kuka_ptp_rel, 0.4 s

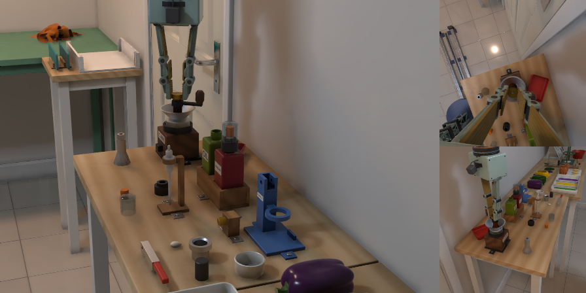R joints -25 42 89 0 49 -39, 804 358 175, 0 0 -100, 90 -44 0, 27. Torso joints 160. Camera 334 -1184 629, 33 88 -35, 94 -35 1

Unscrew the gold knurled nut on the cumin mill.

PTP_REL {A1 -0.01, A2 -0.11, A3 0.09, A4 0.02, A5 -0.08, A6 -34.61}
GRIP(0.0)
